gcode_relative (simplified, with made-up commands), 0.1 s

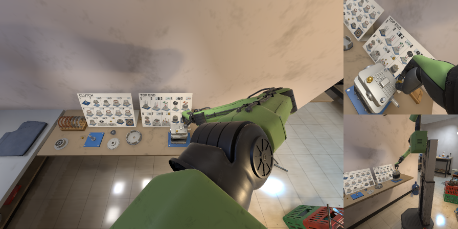R 302 -426 219, 1 1 -100, 89 -45 1, 1, tips 16 35 124, 16 58 125, 6 45 63, -11 44 55. Base. Head -49 54. Camera 98 -55 893, 38 -44 -81, -75 -66 0

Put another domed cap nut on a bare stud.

G91 G1 X0.3 Y0.7 Z-1.9 A0.0 B0.0 C0.0 S0.6
